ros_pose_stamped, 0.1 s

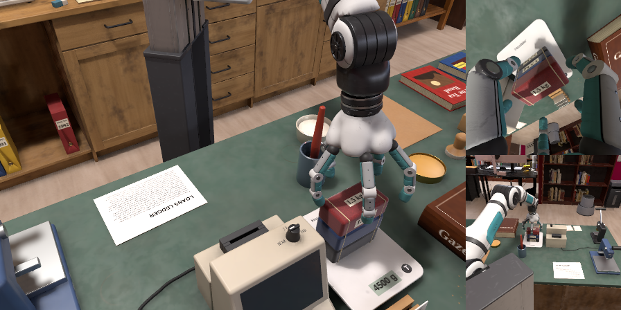R 468 -634 162, 17 -14 -98, 69 -69 22, 124, tips 0 -70 147, 67 -22 147, 41 57 147, -41 56 147, -67 -22 147. Camera 374 -1124 629, -19 73 -65, 97 24 -1
pose: {position: {x: 0.4679, y: -0.6339, z: 0.1620}, orientation: {x: 0.918, y: 0.382, z: 0.054, w: 0.097}}
gripper: {position: 0.1242}
thumb: {thumb_x: 0.0000, thumb_y: -0.0704, thumb_z: 0.1467}
index: {index_x: 0.0667, index_y: -0.0217, index_z: 0.1469}
middle: {middle_x: 0.0412, middle_y: 0.0567, middle_z: 0.1469}
ring: {ring_x: -0.0411, ring_y: 0.0564, ring_z: 0.1469}
little: {little_x: -0.0667, little_y: -0.0219, little_z: 0.1468}

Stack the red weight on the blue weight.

pose: {position: {x: 0.4679, y: -0.6211, z: 0.1885}, orientation: {x: 0.906, y: 0.384, z: 0.105, w: 0.146}}
gripper: {position: 0.1448}
thumb: {thumb_x: 0.0000, thumb_y: -0.0819, thumb_z: 0.1468}
index: {index_x: 0.0773, index_y: -0.0252, index_z: 0.1469}
middle: {middle_x: 0.0482, middle_y: 0.0658, middle_z: 0.1469}
ring: {ring_x: -0.0482, ring_y: 0.0660, ring_z: 0.1469}
little: {little_x: -0.0778, little_y: -0.0250, little_z: 0.1468}
